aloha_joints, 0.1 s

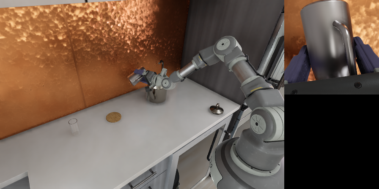R joints 75 64 42 97 -22 -46 37, 582 -472 238, 87 -48 -10, 30 36 88, 73. Torso joints 307. Camera 400 489 751, 14 -82 -56, -99 -17 0
[1.309, 1.109, 0.733, 1.701, -0.380, -0.801, 0.651, 0.77, 0.307]

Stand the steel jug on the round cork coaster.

[1.184, 1.075, 0.655, 1.701, -0.328, -0.801, 0.497, 0.67, 0.307]
